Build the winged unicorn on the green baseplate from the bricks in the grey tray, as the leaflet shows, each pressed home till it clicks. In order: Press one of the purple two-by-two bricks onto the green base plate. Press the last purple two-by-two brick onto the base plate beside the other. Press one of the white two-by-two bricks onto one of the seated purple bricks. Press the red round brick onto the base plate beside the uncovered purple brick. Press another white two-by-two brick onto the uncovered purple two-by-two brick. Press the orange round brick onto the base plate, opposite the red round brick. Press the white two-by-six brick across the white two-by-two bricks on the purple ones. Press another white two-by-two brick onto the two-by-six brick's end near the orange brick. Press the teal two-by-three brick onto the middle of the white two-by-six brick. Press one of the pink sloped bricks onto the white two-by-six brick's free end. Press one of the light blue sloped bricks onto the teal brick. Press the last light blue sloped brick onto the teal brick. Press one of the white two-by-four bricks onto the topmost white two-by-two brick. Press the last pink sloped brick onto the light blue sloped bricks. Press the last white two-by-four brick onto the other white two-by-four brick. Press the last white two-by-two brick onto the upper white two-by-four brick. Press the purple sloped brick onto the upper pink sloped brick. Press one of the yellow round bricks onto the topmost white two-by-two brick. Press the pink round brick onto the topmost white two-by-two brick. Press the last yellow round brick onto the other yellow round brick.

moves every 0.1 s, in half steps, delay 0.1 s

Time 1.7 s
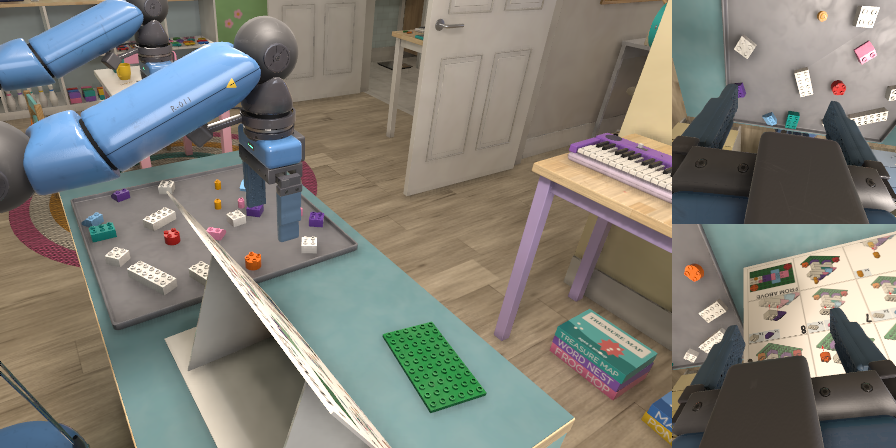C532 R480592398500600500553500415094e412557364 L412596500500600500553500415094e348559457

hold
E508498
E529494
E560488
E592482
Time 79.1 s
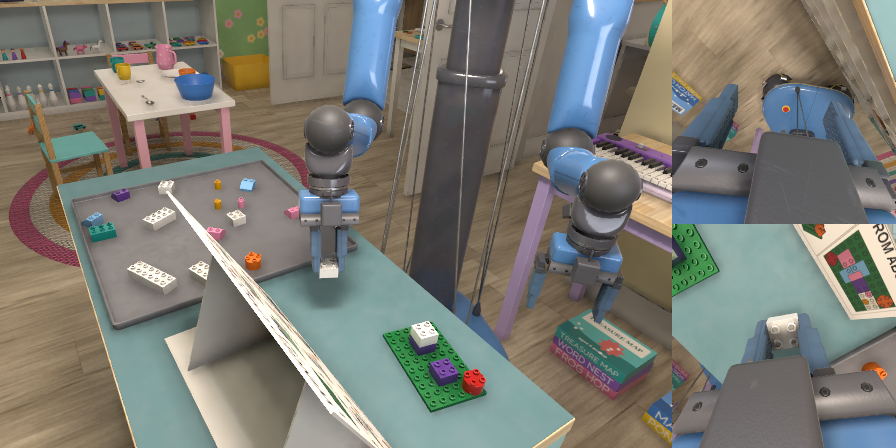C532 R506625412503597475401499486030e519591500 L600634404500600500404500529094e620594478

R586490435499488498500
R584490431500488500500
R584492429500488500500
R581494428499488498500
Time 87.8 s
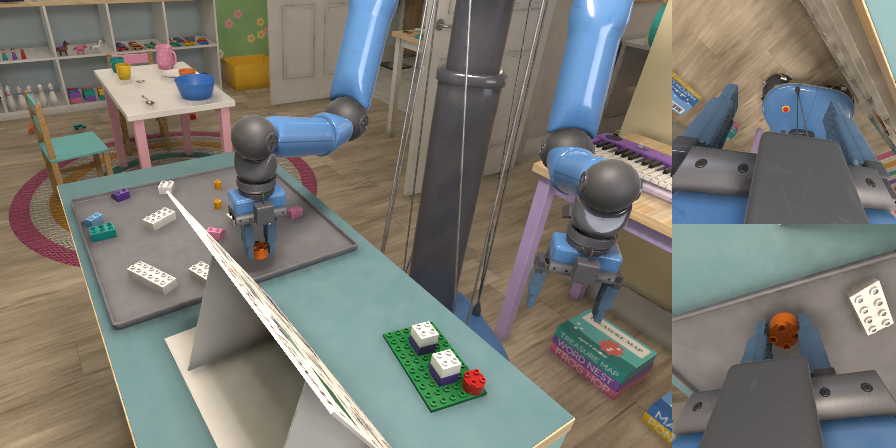C532 R472634438500600500412500452031e510592506 L600634404500600500404500529094e620594478

R585490439499472498500
R585492439499474498500
R584492440499474498500
R585490439500474500500
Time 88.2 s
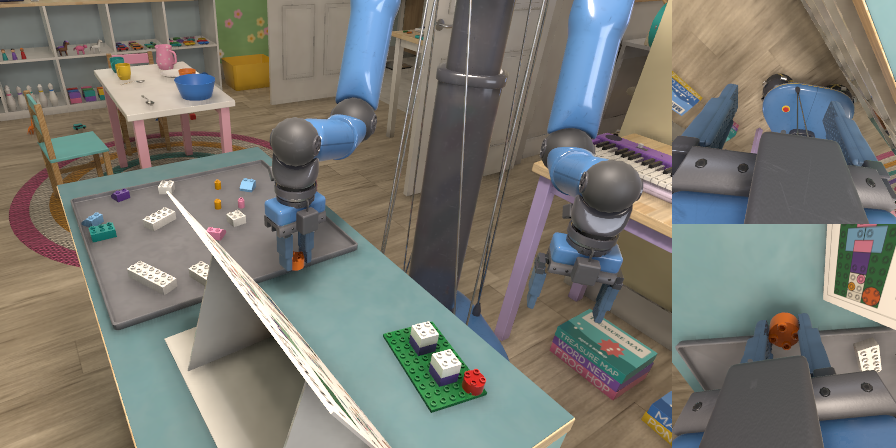C532 R491632424500600500424500435031e514590498 L600634404500600500404500529094e620594478

R586490441500474500500
R585490439499474498500
R585490439499474498500
R584492440498472501500
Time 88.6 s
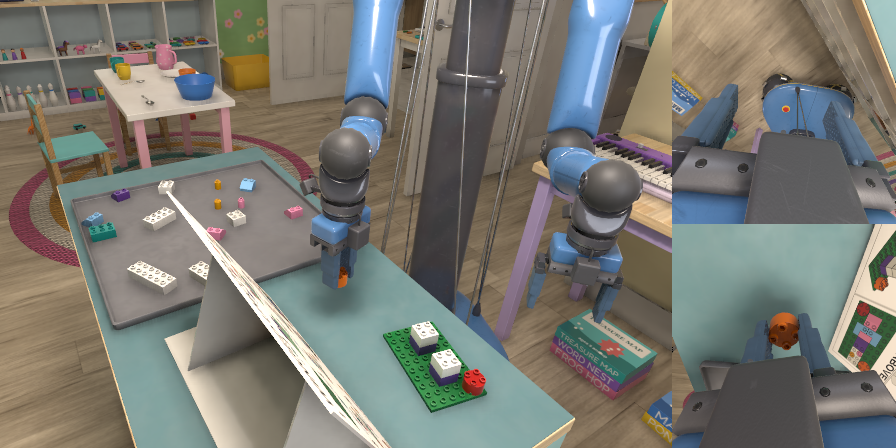C532 R510630411500600501439500421031e520584487 L600634404500600500404500529094e620594478

R581498443498474501500
R572502449499478498500
R553510461499482498500
R531518476499488498500
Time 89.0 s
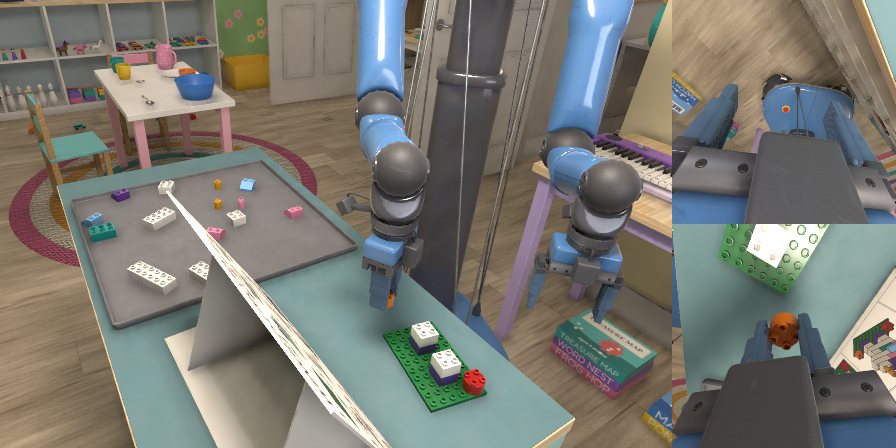C532 R527630399500600500455500411031e526578477 L600634404500600500404500529094e620594478

R514514492
R504502498498498501500
hold
hold
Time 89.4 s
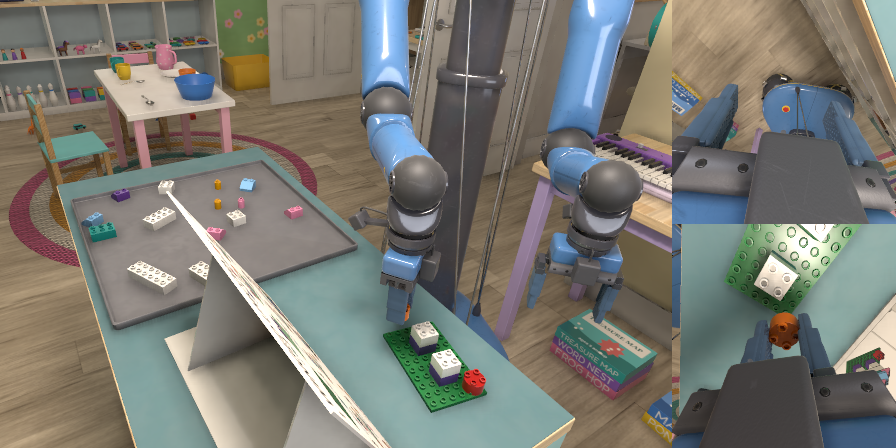C532 R530632397500600500459500409031e527577477 L600634404500600500404500529094e620594478

R500500500
hold
hold
hold
R500530500
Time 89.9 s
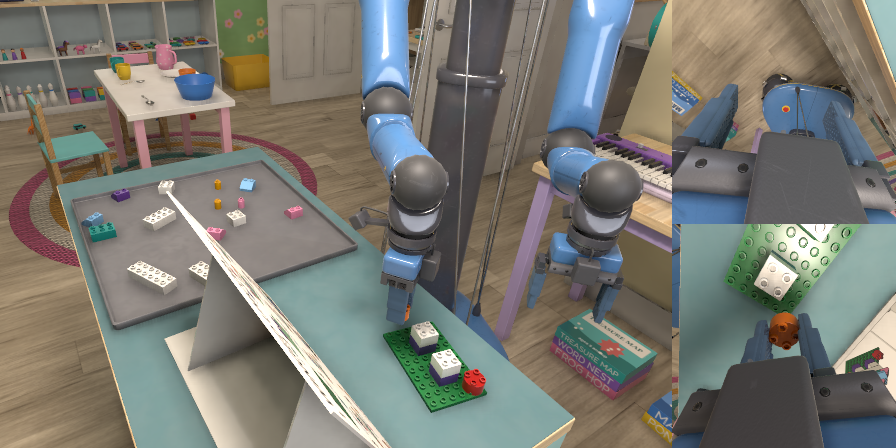C532 R530632396500600500459500409031e527577477 L600634404500600500404500529094e620594478

R500558500
R500550500
R500528500
R501516502
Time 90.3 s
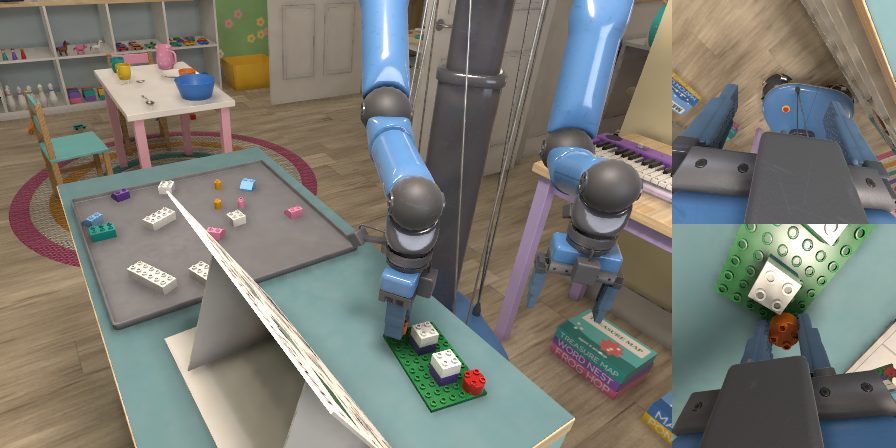C532 R530642396500600500459500409031e527577476 L600634404500600500404500529094e620594478

R501510502
R500508500
R500510500
R500514500
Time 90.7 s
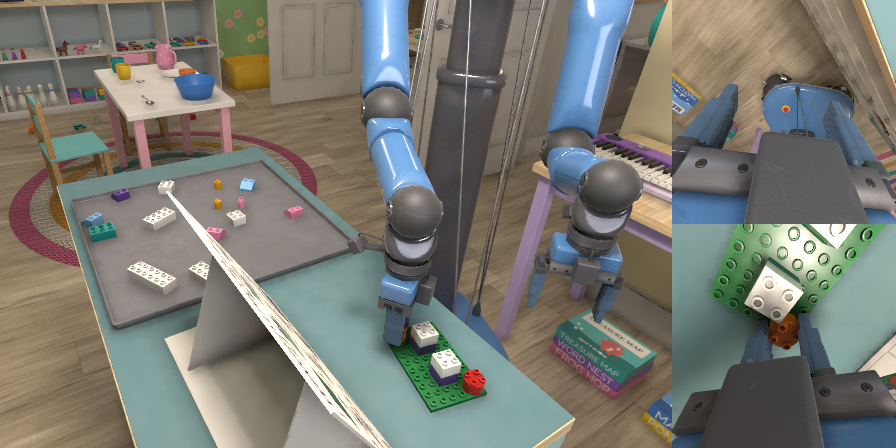C532 R530644396500600500459500409031e527577476 L600634404500600500404500529094e620594478

R500518500
R498516501
hold
hold
